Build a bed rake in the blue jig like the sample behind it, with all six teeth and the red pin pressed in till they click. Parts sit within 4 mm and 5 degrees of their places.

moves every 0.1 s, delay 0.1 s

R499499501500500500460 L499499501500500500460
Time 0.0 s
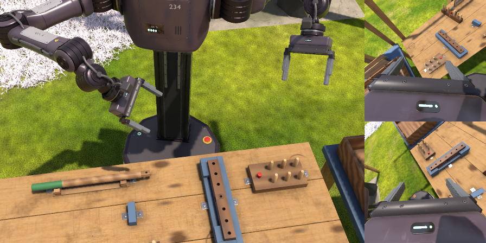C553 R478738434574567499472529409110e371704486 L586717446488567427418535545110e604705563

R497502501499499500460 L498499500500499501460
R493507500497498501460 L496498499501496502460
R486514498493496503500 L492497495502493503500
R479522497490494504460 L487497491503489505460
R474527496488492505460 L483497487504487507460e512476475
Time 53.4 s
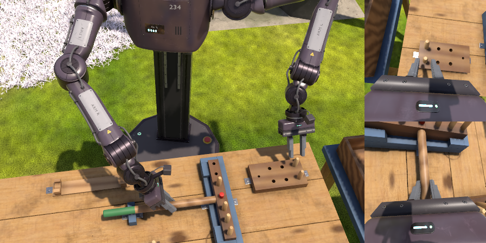C553 R492804390557581486514474404023e415723462 L597796431511580441401501483029e615688524

L500513495
L499507499
L500502501
hold
hold
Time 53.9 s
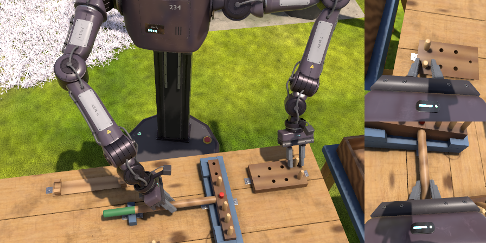C553 R492804390557581486514474404023e415723462 L598803428510580441402500482029e616694519

L499499501500500500470
hold
hold
hold
hold
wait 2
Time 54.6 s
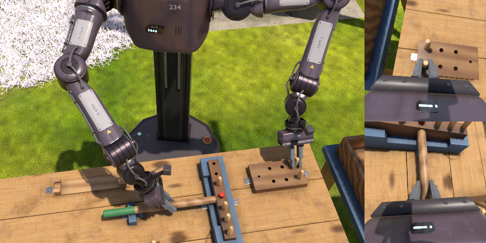C553 R492804390557581486514474404023e415723462 L598803428510580441402500482014e616694519

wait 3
L500491501
L499480501
L495467500
L488458499
L473465496
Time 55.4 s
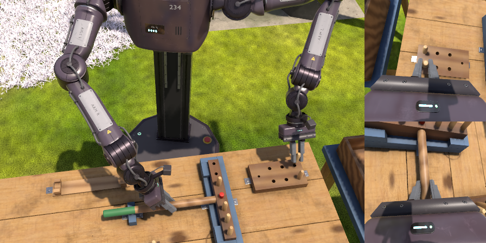C553 R492804390557581486514474404023e415723462 L596793427510580441402499482014e615690522

L458479493
L450491491
L448498491
L447500491
L447499491
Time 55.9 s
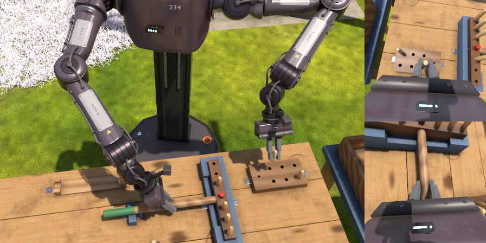C553 R492804390557581486514474404023e415723462 L572785423510580441402500482014e616698516

L447499492
L447500492e477547446
L448501492
L450500492e463534445
L456501494e463518451
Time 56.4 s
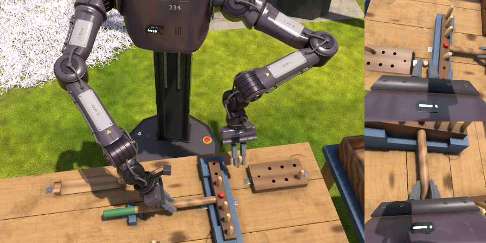C553 R492804390557581486514474404023e415723462 L545785418510580441402499482014e607722489

L464502495e469499458
L475505498e478491470
L485508500e487493483
L493508501e493495492
L498506501e497496497
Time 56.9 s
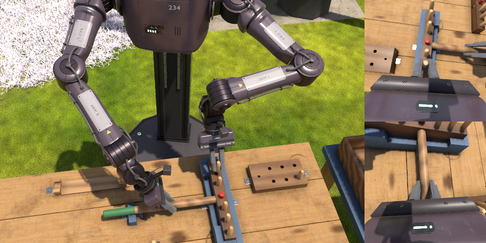C553 R492804390557581486514474404023e415723462 L528788415511580441402500482014e593724470

L499504501e500496498
Le500498499
hold
hold
L500501502
L501503503500500499500
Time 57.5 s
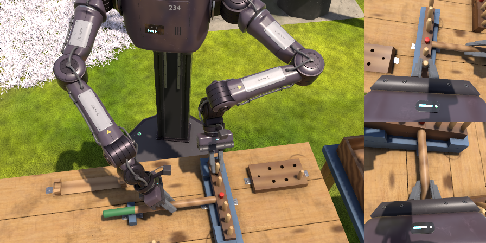C553 R492804390557581486514474404023e415723462 L527790415510580441402500482014e593722469

L501505503
L500506502
L499508502
L500509502
L500510502
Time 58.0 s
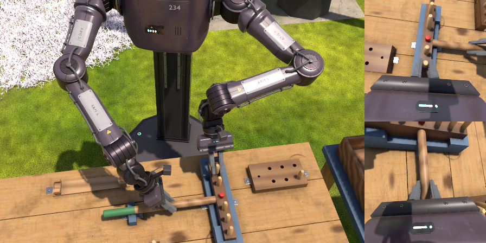C553 R492804390557581486514474404023e415723462 L528793415511580441402500482014e593724470

L500510502
L500511502
L500511502
L500507502
L500505502
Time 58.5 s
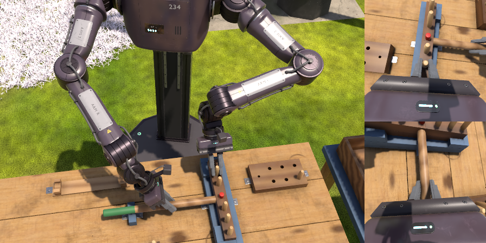C553 R492804390557581486513474404023e415723462 L528795415511579440402500482014e593725470

L500503502
L500500502
hold
hold
L500500502501500500515
hold
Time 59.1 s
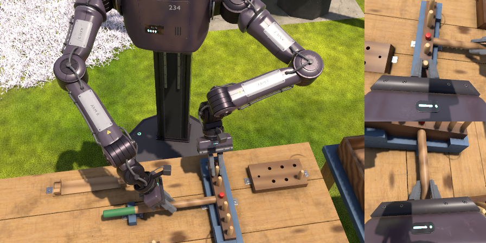C553 R492804390557581486514474404023e415723462 L528795415511580441402500482014e593725470

hold
hold
hold
hold
L499497502
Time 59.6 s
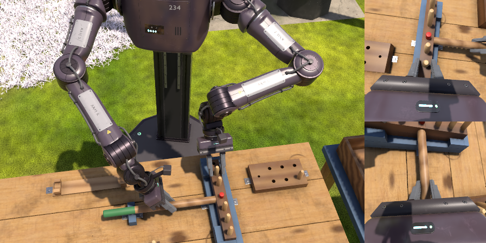C553 R492804390557581486514474404023e415723462 L528796415511580442402500482029e593725470

L499492505
L499486510e498493495
L503477518e501481494
L511472522e508468498
L529481515e525469519
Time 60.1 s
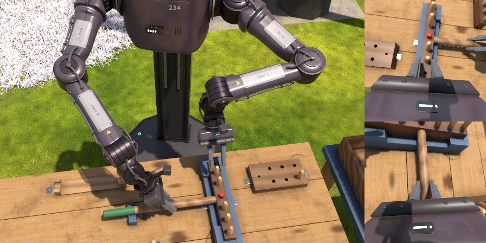C553 R492804390557581486514474404023e415723462 L529788421510580441402500483029e593720469

L545495506500500500500e540481546
L552501502e542489561
L553502501
L551502501
L550502501
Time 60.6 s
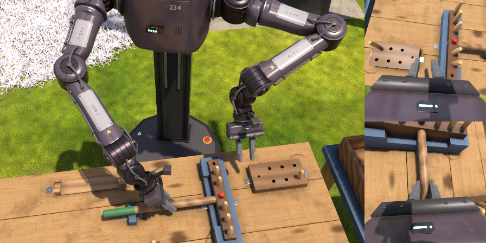C553 R492804390557581486514474404023e415723462 L554786423511581442402500482029e611709494

L551501500
L551501500
L549502501
L547502501499500499500
L540502501
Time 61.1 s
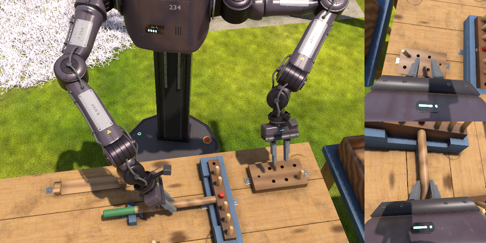C553 R492804390557581486514474404023e415723462 L583788423511580441402500482029e617703520

L532503501
L522504501
L516504501
L510503501e500503501
L506502501
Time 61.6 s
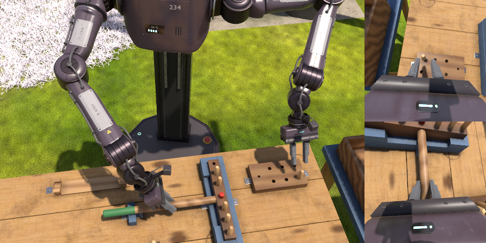C553 R492804390557581486514474404023e415723462 L597790423511580441402501482029e616700527

L502500501
L500500502
hold
hold
L500505498
L501512493500501501500
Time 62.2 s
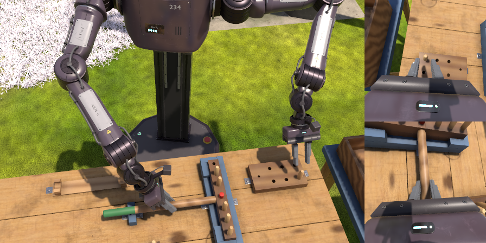C553 R492804390557581486514474404023e415723462 L599791422511580441402501482029e616700527

L501520489
L502524487499500500500
L501520489
L500513494
L500506499
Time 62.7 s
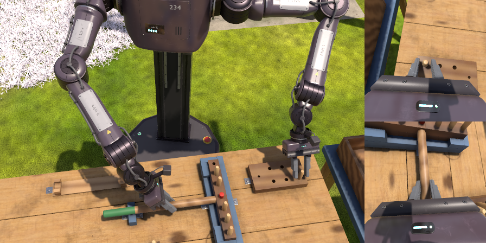C553 R492804390557581486514474404023e415723462 L599802416510580441401500483029e617703518

L500502501
L500500501
hold
hold
L499499501500500500470
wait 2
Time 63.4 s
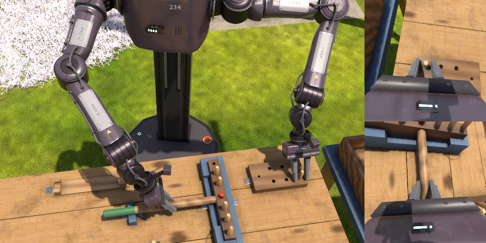C553 R492804390557581486514474404023e415723462 L600803415510580441401500483029e617704516

hold
hold
hold
hold
hold
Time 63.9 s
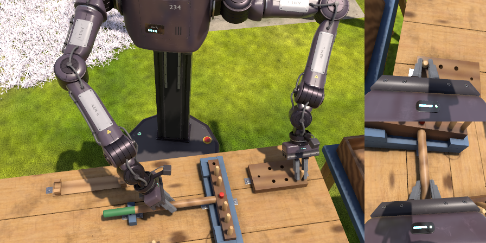C553 R492804390557581486514474404023e415723462 L600803415510580441401500483014e617704516

L499490502
L499480502
L495466502
L487457502
L471465504
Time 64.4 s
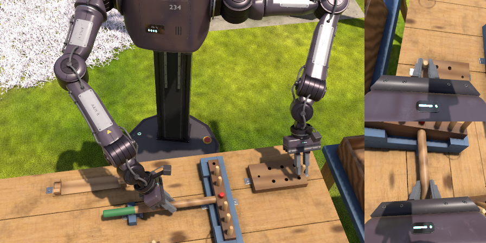C553 R492804390557581486514474404023e415723462 L598792416510580440401500483014e617702520

L456480506
L448492507
L446498507
L445500508
L445500508
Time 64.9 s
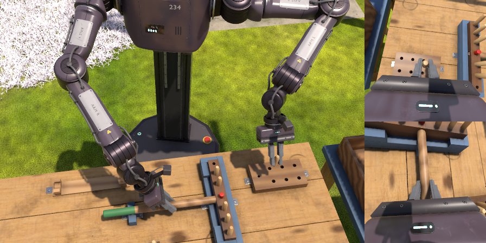C553 R492804390557581486514474404023e415723462 L572785419510580441401500483014e617704514

L446500508
L446500508e481514443
L446500508e473513437
L448500507e464511435
L454501507e461508442
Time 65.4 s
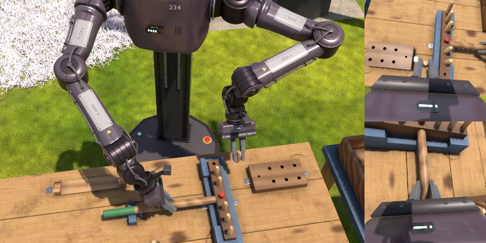C553 R492804390557581486514474404023e415723462 L542785423510580440401500483014e608711487

L462501506e461502452
L473505505e468497466
L484509504e479494479
L492509503e490496489
L497506502e495498496
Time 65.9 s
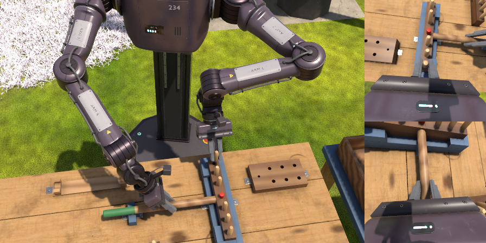C553 R492804390557581486514474404023e415723462 L527788425510580440401500483014e590711464

L500503502e498495498
L500501501e500494498
hold
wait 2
L499500502
L499502502e497496497
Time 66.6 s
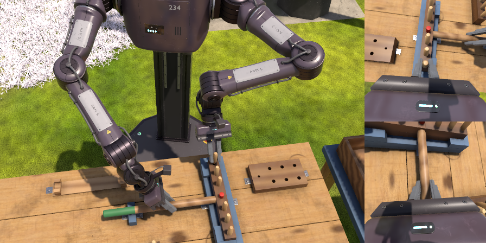C553 R492804390557581486514474404023e415723462 L526790425510580441401500483014e589709463

L499505502e495495497
L499506502e497497497
L500508502e498499498
L499509502e499503499
L499509502
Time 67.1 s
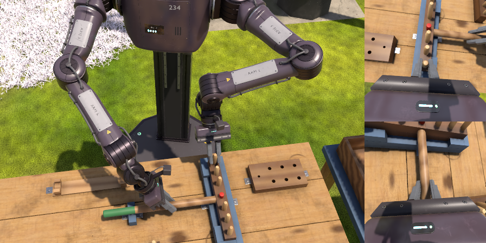C553 R492804390557581486514474404023e415723462 L526793425510580440401500483014e588708462

L499509502
L499510501
L499509501
L499506502
L499504502
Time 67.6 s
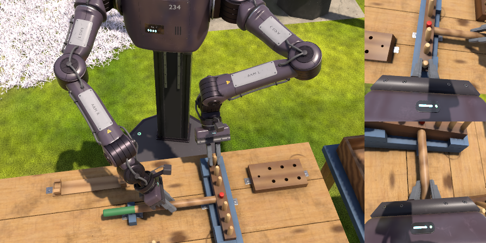C553 R492804390556581486513474404023e415723462 L526796425511579440401500483014e587709462

L499502502
L499500502
hold
hold
R500498502 L500499502500500500500
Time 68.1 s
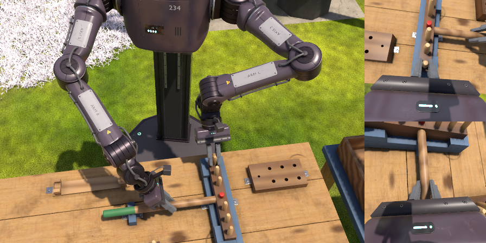C553 R492804390557581486514474404023e415723462 L526796425510579440401500483014e587709462

hold
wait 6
R500499502500500500521 L500499502500500500515
hold
hold
hold
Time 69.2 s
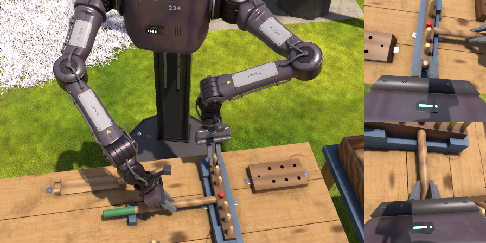C553 R492804390557581486514474404023e415723462 L526796425510579440401500483014e588709462

hold
L499499501
hold
R497495503 L498495504
R495487504500500499516 L497488509501500500500e496493496
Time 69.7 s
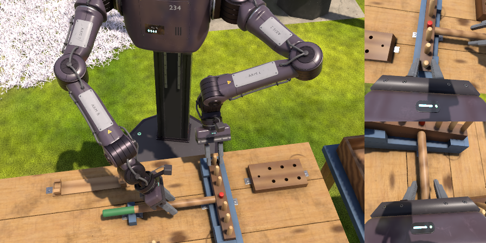C553 R492804390557581486514474404044e415723462 L527796425510579440401500483029e588709462

R489475508 L495477516e488478490
R483463513 L494464522e480461487
R480462516 L496460519e481454492
R482468516 L498463510e488458500
R487478514 L500472503e495467505
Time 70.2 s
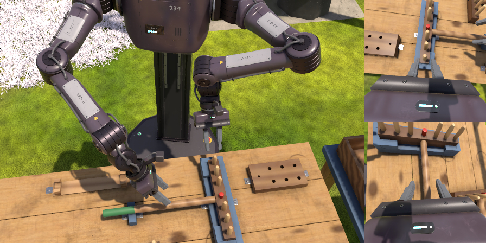C553 R486790395557581486513474404060e402717464 L525782432510580441401499483029e581694458

R492486509 L501482501e499478506
R496492505 L501490501e498486504
R498496502 L500494501e497491502
R499498502 Le498495501
R499499502
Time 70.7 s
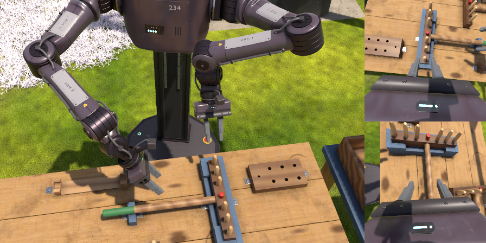C553 R481782399557581486513474404060e395714467 L525772433510580441401500483029e580682460

hold
hold
hold
hold
hold
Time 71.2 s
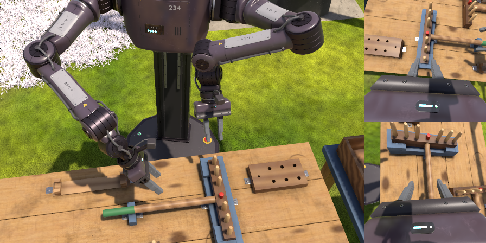C553 R481782399557581486514474404060e395714467 L525772433510580441401500483029e580681461

hold
hold
hold
hold
hold
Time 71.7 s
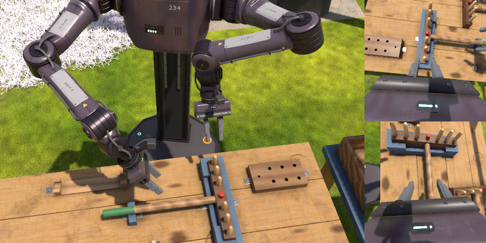C553 R481782399557581486514474404060e395714467 L525772433510580441401500483029e580681461

done
